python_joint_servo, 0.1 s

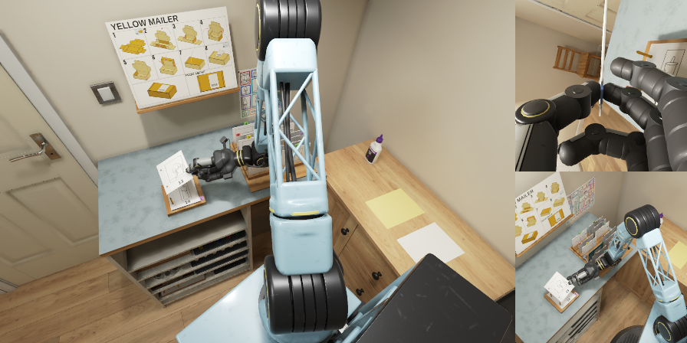R joints 35 45 4 126 91 69 -10, 642 -52 185, 57 77 -31, 10 -43 -90, 0, tips 0 -10 175, 30 19 178, 0 10 175, -30 -25 119. Torso joints 618. Camera 0 154 906, 51 -41 -76, -63 -78 0
arm.servo_j([0.613, 0.792, 0.064, 2.191, 1.581, 1.209, -0.173])
arm.gripper.move(0.000)
arm.move_thumb(0.000, -0.010, 0.175)
arm.move_index(0.030, 0.019, 0.178)
arm.move_middle(0.000, 0.010, 0.175)
arm.move_ring(-0.030, -0.025, 0.119)
torso.move(0.618)

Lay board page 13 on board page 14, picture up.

arm.servo_j([0.625, 0.891, 0.066, 2.151, 1.574, 1.274, -0.068])
arm.move_thumb(0.000, 0.002, 0.170)
arm.move_index(0.030, 0.018, 0.178)
arm.move_middle(0.000, -0.009, 0.166)
